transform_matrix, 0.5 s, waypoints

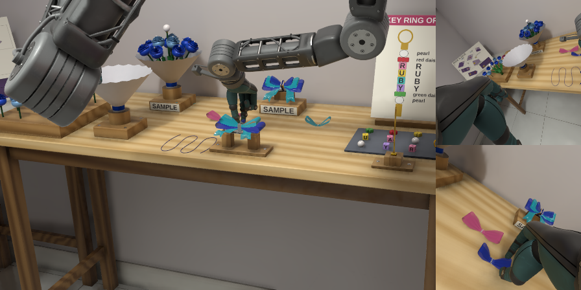R 465 -319 827, 1 0 -100, 24 -97 1, 8, tips 15 30 124, 15 63 125, 6 44 72, -10 40 64. L 440 159 1065, 0 0 -100, -91 42 0, 96, tips 15 12 123, 21 -106 124, 4 -106 125, -13 -107 122. Base. Camera -611 885 1348, 65 -67 -34, -73 -68 -6
right matrix: 0.970 0.243 0.005 0.465 0.243 -0.970 -0.005 -0.319 0.004 0.006 -1.000 0.827; gripper: 0.008; thumb: 0.015 0.030 0.124; index: 0.015 0.063 0.125; middle: 0.006 0.044 0.072; ring: -0.010 0.040 0.064
left matrix: -0.423 -0.906 -0.001 0.440 -0.906 0.423 -0.005 0.159 0.005 -0.001 -1.000 1.065; gripper: 0.096; thumb: 0.015 0.012 0.123; index: 0.021 -0.106 0.124; middle: 0.004 -0.106 0.125; ring: -0.013 -0.107 0.122
base: 0.000 0.000 0.000

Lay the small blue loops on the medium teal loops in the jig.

right matrix: 0.970 0.243 0.005 0.465 0.243 -0.970 -0.005 -0.319 0.004 0.006 -1.000 0.833; gripper: 0.000; thumb: 0.015 0.038 0.122; index: 0.016 0.056 0.123; middle: 0.006 0.044 0.068; ring: -0.010 0.041 0.060
